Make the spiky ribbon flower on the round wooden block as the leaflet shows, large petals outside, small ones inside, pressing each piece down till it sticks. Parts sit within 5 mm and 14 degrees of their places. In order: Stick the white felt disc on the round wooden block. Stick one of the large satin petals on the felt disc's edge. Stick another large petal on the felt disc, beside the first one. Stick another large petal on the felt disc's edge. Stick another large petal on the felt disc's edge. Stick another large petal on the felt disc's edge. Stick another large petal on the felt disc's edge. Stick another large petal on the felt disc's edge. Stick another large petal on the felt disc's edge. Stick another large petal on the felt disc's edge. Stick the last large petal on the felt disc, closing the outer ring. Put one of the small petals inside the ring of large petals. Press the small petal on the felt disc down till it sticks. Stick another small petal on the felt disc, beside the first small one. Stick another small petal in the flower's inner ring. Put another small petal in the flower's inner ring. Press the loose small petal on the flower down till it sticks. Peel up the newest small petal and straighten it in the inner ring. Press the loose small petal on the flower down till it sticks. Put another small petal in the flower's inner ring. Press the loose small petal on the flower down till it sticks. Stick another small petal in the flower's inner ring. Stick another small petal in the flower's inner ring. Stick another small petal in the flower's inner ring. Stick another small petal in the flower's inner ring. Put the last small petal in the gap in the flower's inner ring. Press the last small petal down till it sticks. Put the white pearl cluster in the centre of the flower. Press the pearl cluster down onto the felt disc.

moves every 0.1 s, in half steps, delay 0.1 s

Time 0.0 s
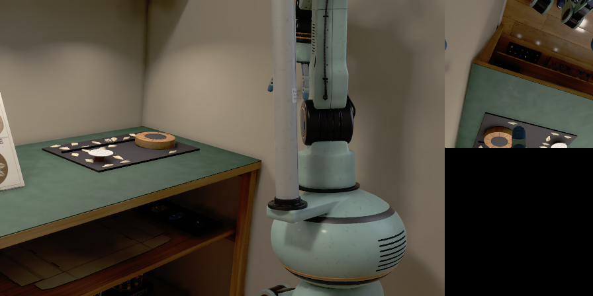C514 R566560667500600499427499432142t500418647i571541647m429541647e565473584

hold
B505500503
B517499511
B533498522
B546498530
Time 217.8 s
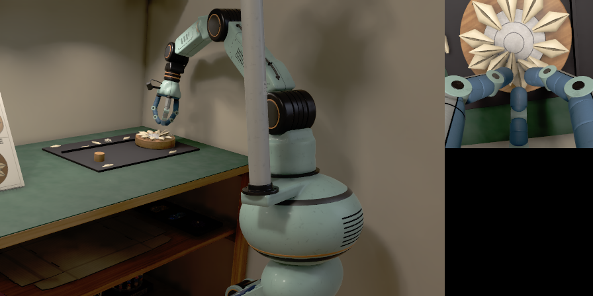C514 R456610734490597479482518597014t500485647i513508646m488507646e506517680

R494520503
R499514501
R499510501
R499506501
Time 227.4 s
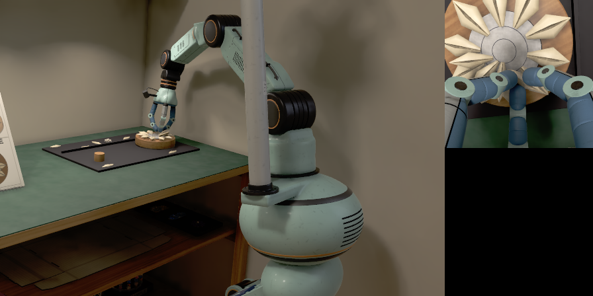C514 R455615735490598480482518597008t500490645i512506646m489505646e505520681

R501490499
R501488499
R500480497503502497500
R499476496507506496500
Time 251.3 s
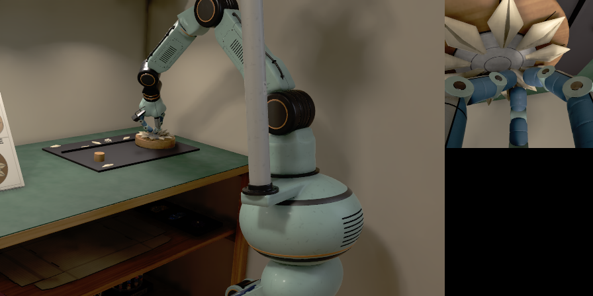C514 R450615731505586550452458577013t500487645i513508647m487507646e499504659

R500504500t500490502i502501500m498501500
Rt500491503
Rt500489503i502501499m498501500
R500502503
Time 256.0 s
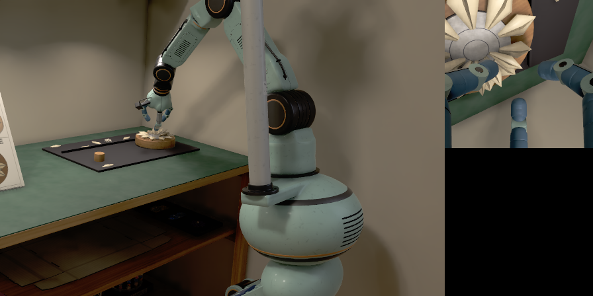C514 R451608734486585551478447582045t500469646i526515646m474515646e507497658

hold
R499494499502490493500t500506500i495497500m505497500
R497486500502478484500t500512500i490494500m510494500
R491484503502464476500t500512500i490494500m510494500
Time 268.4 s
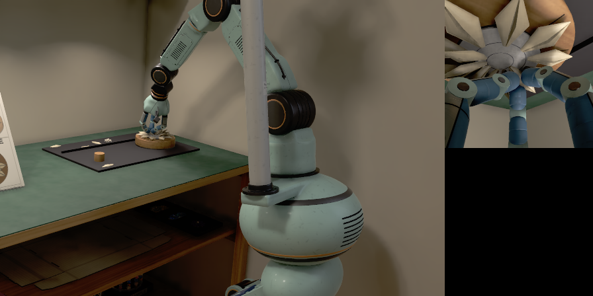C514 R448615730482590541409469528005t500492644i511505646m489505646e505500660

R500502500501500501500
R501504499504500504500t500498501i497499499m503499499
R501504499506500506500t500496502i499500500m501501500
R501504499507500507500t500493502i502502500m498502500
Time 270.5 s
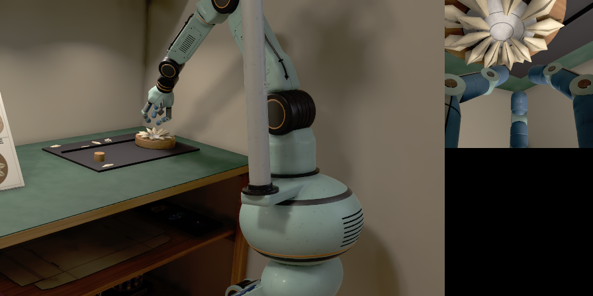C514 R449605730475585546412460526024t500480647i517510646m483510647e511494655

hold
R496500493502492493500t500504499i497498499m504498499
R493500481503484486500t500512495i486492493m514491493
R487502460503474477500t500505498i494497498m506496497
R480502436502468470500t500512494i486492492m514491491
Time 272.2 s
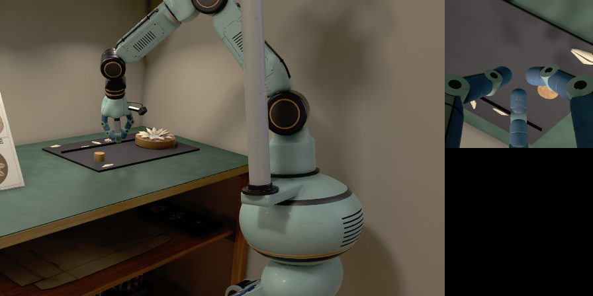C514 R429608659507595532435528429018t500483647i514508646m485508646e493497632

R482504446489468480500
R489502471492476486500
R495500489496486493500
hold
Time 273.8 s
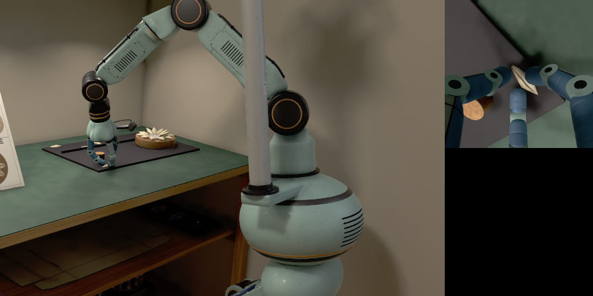C514 R426624650513595528460531414017t500483647i514507646m486507646e483507630

Rm500502501
Ri501502501
Rt500505500i497500501m504500501
Rm504499501
Rt500505500i497499501
Rt500501500m502500500
R503508503t500504498i495498498m506498497
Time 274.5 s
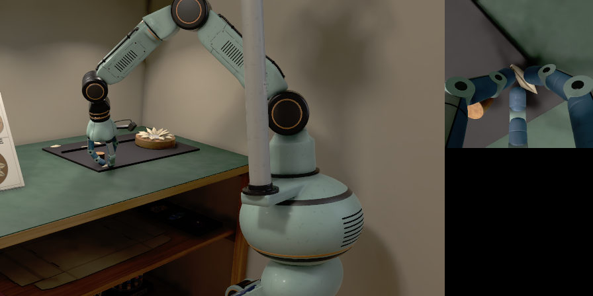C514 R426624650512595528460530414011t500488647i513506647m487506647e483507630

Rt500504498i494498497m507498497
hold
hold
hold
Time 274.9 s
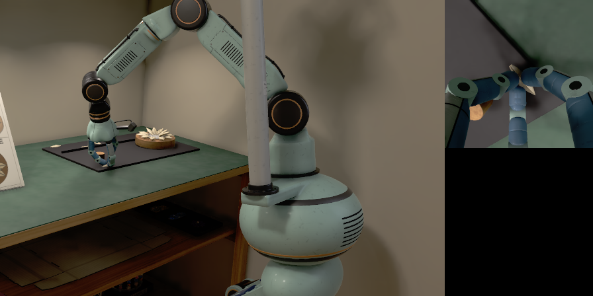C514 R426624650513595528460531414005t500492645i511505645m489505646e483507630

Ri496500499
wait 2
R501494501
R503484503
R503478511
R506474524501502501500
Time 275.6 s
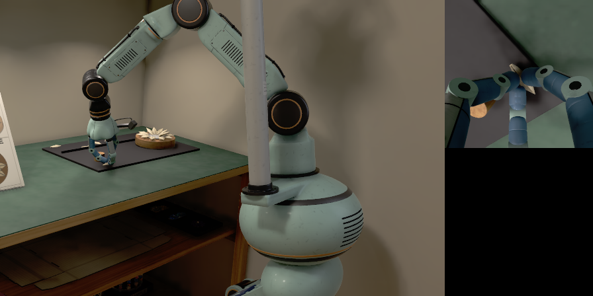C514 R426622651513595528460531414005t500492645i512505646m490504646e484506631

R513470548501510510500
R522470573501520518500
R529468597499526525500
R533470610498530530500
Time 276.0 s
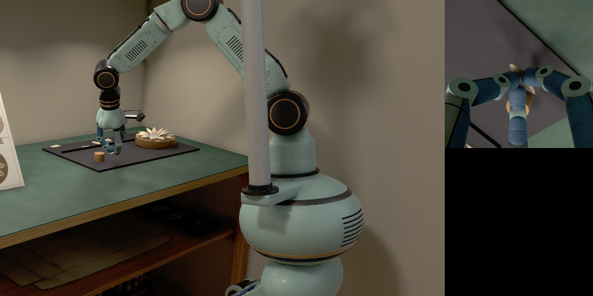C514 R431615666504596527445525420005t500492645i512505646m490504646e493499637

R534474617498532530500
R534478617498532530500
R534480620496532531500
R537482620494534531500
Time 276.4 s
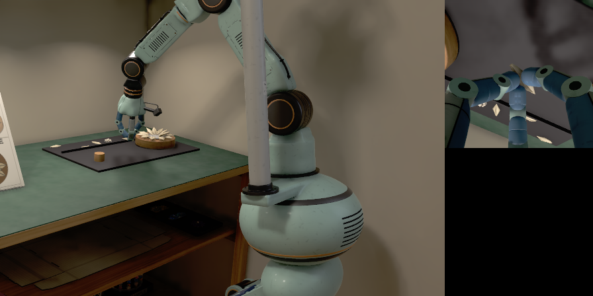C514 R437610692488596525424507436005t500492645i512505646m490504646e504494646

R535486618492534532500
R534490617491534534500
R533494607489534532500
R530498596489532529500
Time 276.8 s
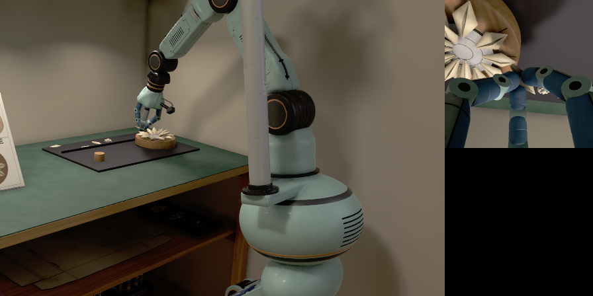C514 R444608716471593522411483458005t500492645i512505646m490504646e510494656

R521506566490526524500
R510508537492520518500
R504506516496512510500
R501502501498504504500
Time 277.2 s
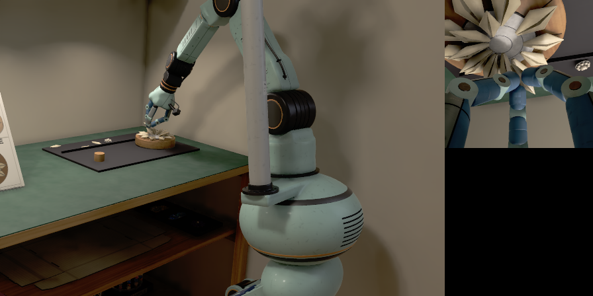C514 R447609726462590522409468473005t500492645i512505646m490504646e512496661

hold
hold
hold
R499510501504496499500
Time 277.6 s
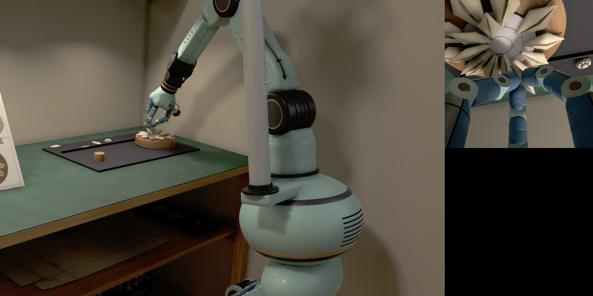C514 R447609726462590522409468474005t500492645i512505646m490504646e512496661

R499518501507492499500
R497520500504494499500
R500518500
R500516500
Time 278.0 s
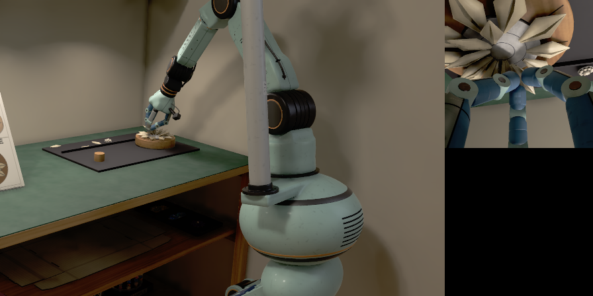C514 R447613726462589523410469469005t500492645i512505646m490504646e511498662

R500512500
R499508499
R500506500
hold
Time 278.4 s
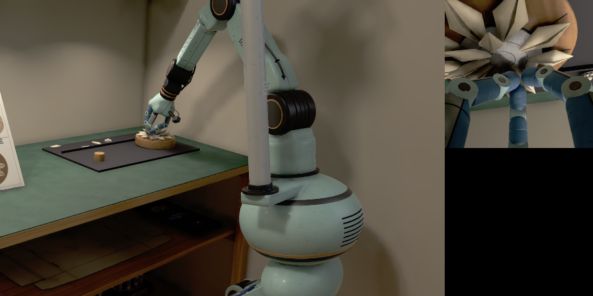C514 R447615726462589523410469469005t500493645i511505646m490505646e510499663

R500504500
hold
hold
R500500500
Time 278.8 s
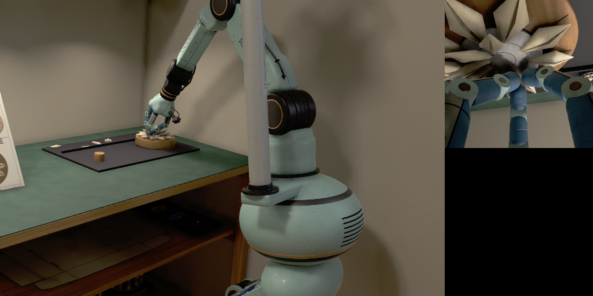C514 R447615726462589523410469469005t500493644i511506646m490505646e510499663

hold
hold
hold
R500502500500500503500
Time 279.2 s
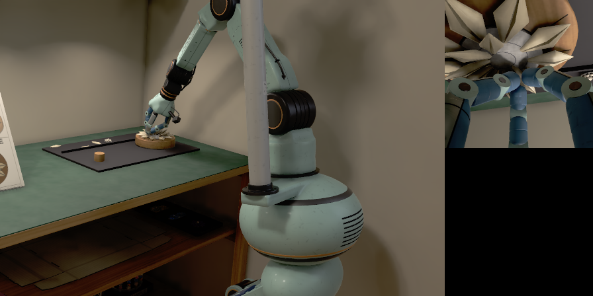C514 R447615726462589523410469469005t500493645i511506646m490505646e510499663

R501504499501500504500t500499501i497499499m504499499
R501504499501498507500t500497502i498500500m501500500
R501506499501498510500t500493502i501502500m498502500
R501506499500500511500t500492502i502502500
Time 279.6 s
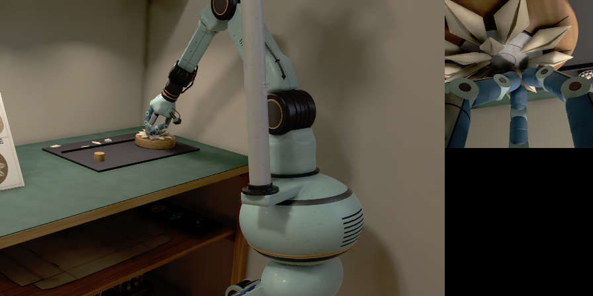C514 R447615726457587524412465468006t500493644i511506646m489506647e511498663

R500506497500500511500t500488503i504503500m495503500
Rt500488503m496503500
R497504500t500488503
Rt500491503m499501500
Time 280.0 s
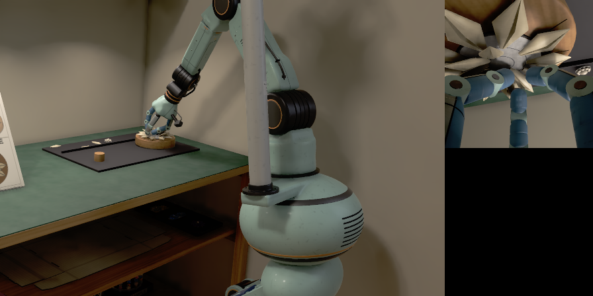C514 R447615726452585524414461468018t500484645i515509646m484509647e512498664

Rt500489503i502501500m498501500
R499502501t500489503
R500498503t500489503
R503492500
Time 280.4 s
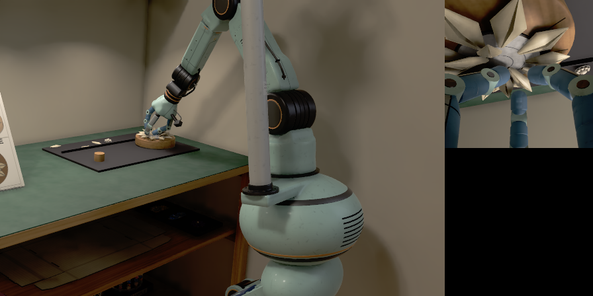C514 R447615726452585524414461468024t500479646i517510646m483510647e512498663

R504484499
R504474502
R503468506t500504499
R503466509t500507499
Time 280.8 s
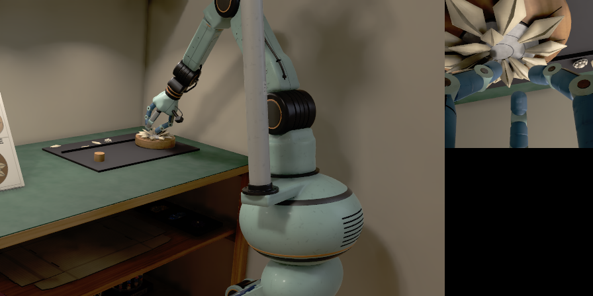C514 R447610726452585524414460468029t500473648i517510646m482510647e514495661

R503470509t500507499
R501482507t500504499
hold
hold
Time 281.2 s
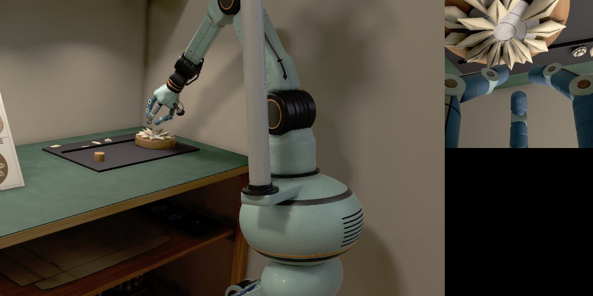C514 R448606728452585524414461468024t500480647i517510646m482510647e515494660

hold
R499494499494512503500t500501500m501500500
R494488497484524507500t500507497i491495496m509495496
R487486495476538509500t500503500i498499500m503498500
R479486495466552510500t500509496i489493494m511493494
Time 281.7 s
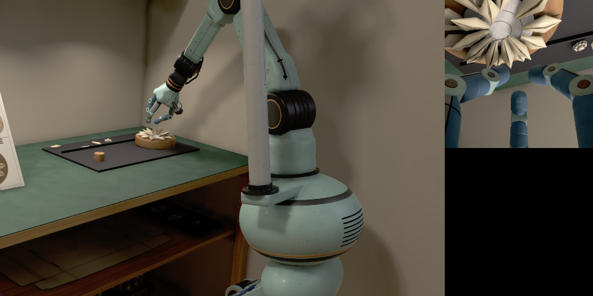C514 R447604727453585523412456482016t500484645i513508645m487508645e515494660

R469488491460564513500t500498501i502501501m498501501
R462494486456572514500i503502502m497502502
R456496486454576513500
R454498486454578513500
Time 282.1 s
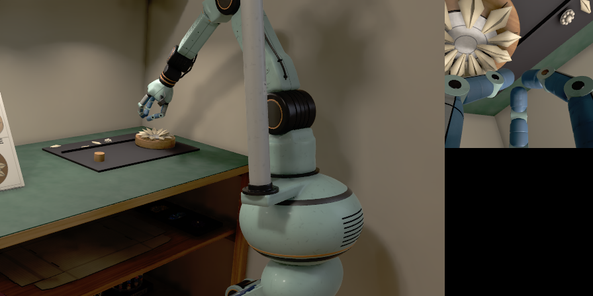C514 R441602725455587520419451531013t500484645i512507645m488507645e513495659

R452502485454578513500t500500501
R452504485456578512500
R452506485457580510500
R451508483457580510500
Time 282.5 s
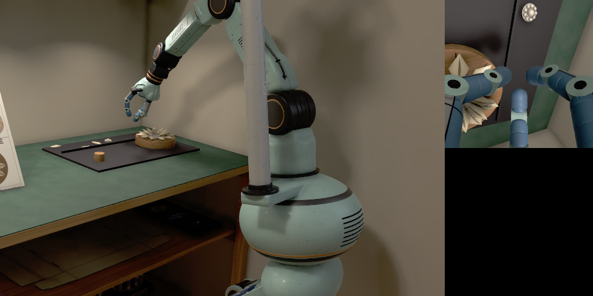C514 R431602722459590516457466584018t500483647i514509646m486508647e508498660

R451508483459578509500
R452508485460578507500
R451510483460580507500
R452510485462582506500
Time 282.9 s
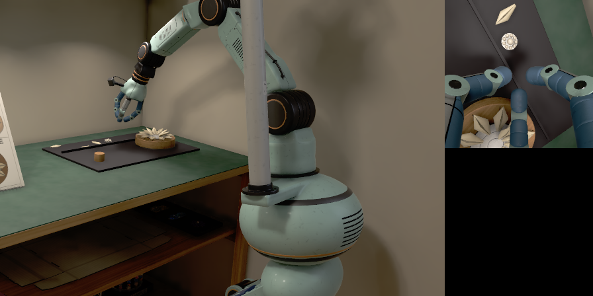C514 R419604718462592511523498597018t500483647i514509646m486509647e500506661

R452510485460582505500
R454510486462580503500
R455510485463582502500
R459510486466582502500
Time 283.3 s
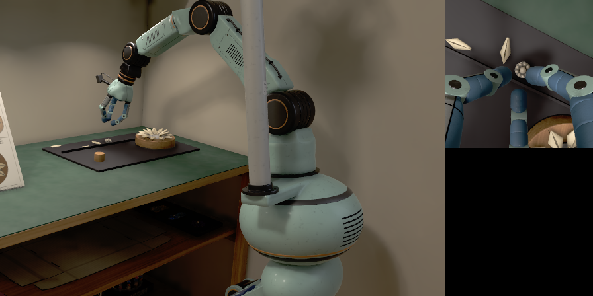C514 R409607714466594506574523563018t500483647i514509646m486509647e493513662

R465510489467578501500
R472508491470570501500
R483504494477554502500
R493502498484538501500
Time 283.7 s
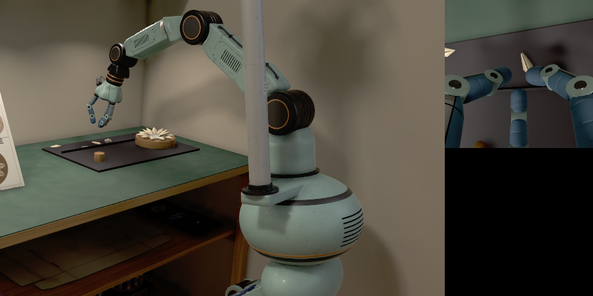C514 R403609712469595503594531514018t500483647i514509646m486509647e489519663

R497500500492520500500
hold
hold
hold
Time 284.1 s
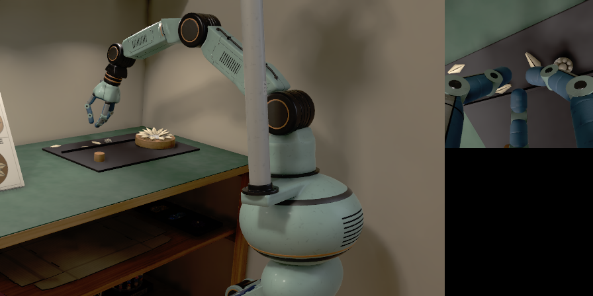C514 R402609712469595502595531494018t500483647i514509646m486509647e488520663

R500524500
R500548500
R499560501500498500500
R499554501
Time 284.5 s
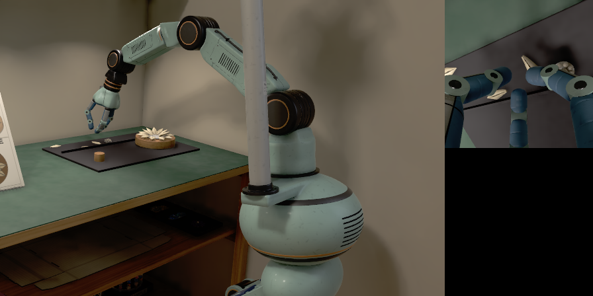C514 R402617712469595501595531495018t500483647i514509646m486509647e486524665

R500542500
R500528500
R500520500
R500512500
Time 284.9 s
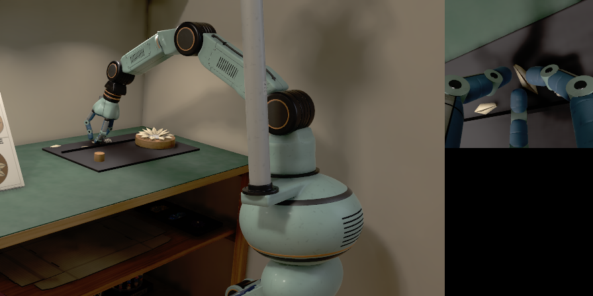C514 R402624712469595501595531495018t500483647i514509646m486508646e485527666

R500506500
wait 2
Rt500505500i497498501m504499501
hold
Rt500505500i496498500m504498500
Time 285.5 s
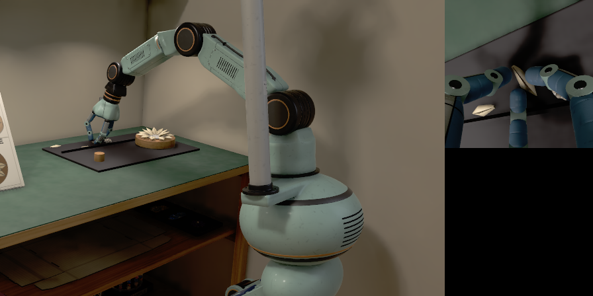C514 R402624712469595501595531495015t500486647i514507647m486507647e485527666

Rt500503499i496499498m504498498
Rt500504498i494497497m506497497
Rt500504498
Ri495498498m506498498
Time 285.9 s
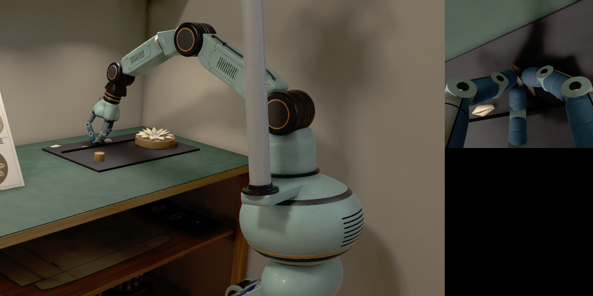C514 R402625712469595501595531495006t500491645i511505646m488505646e485527666

hold
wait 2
R499492501
R499484501500498500500
R504476502
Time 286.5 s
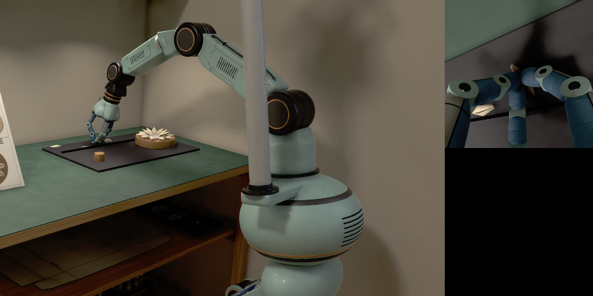C514 R402624712469595501595531495005t500493645i511504646m489504646e485527666

R511472503503492500500
R521474505511470500500
R525476506517448500500
R531476506523432501500
